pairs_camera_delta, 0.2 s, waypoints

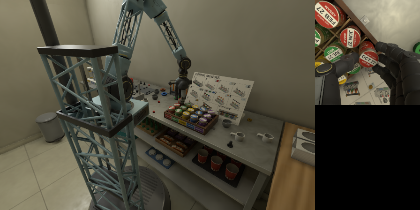R 181 -45 1078, 3 84 54, -5 -54 84, 41, tips 0 -31 175, 30 25 177, 0 33 179, -30 24 177. Base. Camera 1367, -3 -89 -46

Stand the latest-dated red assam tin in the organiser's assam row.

position x=+1 y=+14 z=+7 rotation rx=+0.2 ry=+0.0 rz=-0.1 grip=-15 thumb thumb_x=+0 thumb_y=+7 thumb_z=-2 index index_x=+0 index_y=+1 index_z=+0 middle middle_x=+0 middle_y=-9 middle_z=-2 | base forward=+0 left=+0 turn_left=+0.0
